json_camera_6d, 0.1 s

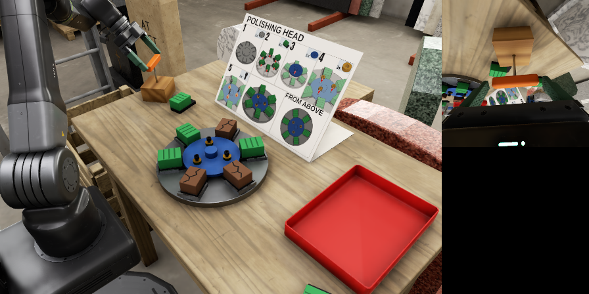R -236 -294 1149, 63 67 40, 21 -64 74, 110. Base. Camera 631, -6 -77 -64
{"arm": {"position": [-0.236, -0.294, 1.149], "rotation": [-0.748, 0.387, 0.540, 0.206, -0.638, 0.742], "gripper": 0.110}, "base": [0.000, 0.000, 0.000]}

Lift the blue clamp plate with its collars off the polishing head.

{"arm": {"position": [-0.236, -0.295, 1.149], "rotation": [-0.748, 0.387, 0.540, 0.206, -0.638, 0.742], "gripper": 0.110}, "base": [0.000, 0.000, 0.000]}
